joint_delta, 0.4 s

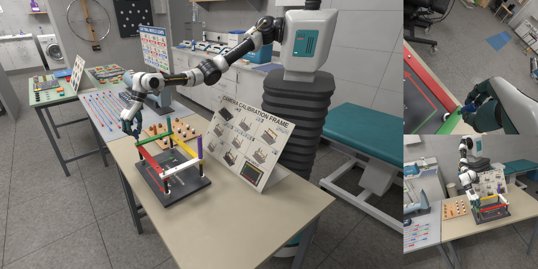R joints 44 40 49 36 -65 -11, 548 -604 991, -4 4 -100, 96 -26 -5, 7, tips 16 38 124, 23 62 124, 3 58 121, -10 40 67, -21 39 60. Torso joints 449. Base. Camera 1176 9 1466, -77 -37 -52, -41 91 -4

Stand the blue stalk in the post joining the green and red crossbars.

R501496486499512494493t500515495i498494498m501494497r500500500l500500500 B500500500
